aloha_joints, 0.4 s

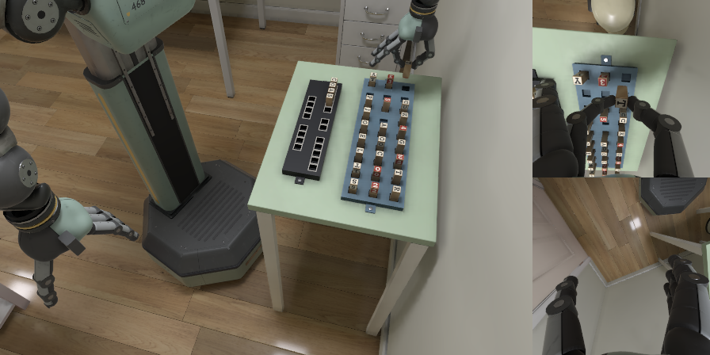R joints -7 126 -6 120 -59 24 37, 391 -466 233, 0 0 -100, 0 100 0, 126, tips 0 -75 145, 23 74 147, 0 74 147, -23 74 147. L joints 104 54 -123 85 -69 10 -38, 556 419 95, 1 0 -100, 93 36 1, 13, tips 0 16 144, 23 -93 137, 0 -14 146, -23 -92 137. Torso joints 761. Base. Camera 811 -484 803, -40 44 -81, 80 59 -7
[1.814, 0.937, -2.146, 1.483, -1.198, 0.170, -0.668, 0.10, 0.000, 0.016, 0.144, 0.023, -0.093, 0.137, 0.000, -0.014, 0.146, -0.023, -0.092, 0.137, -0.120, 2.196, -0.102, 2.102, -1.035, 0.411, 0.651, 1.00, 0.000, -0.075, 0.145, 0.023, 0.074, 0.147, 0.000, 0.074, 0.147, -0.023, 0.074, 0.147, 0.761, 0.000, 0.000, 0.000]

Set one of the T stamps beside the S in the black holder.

[1.825, 0.975, -2.078, 1.755, -1.250, 0.082, -0.448, 0.00, 0.000, 0.009, 0.142, 0.023, -0.085, 0.142, 0.000, -0.002, 0.141, -0.023, -0.081, 0.144, -0.122, 2.195, -0.101, 2.101, -1.033, 0.410, 0.651, 1.00, 0.000, -0.075, 0.145, 0.023, 0.074, 0.147, 0.000, 0.074, 0.147, -0.023, 0.074, 0.147, 0.761, 0.000, 0.000, 0.000]
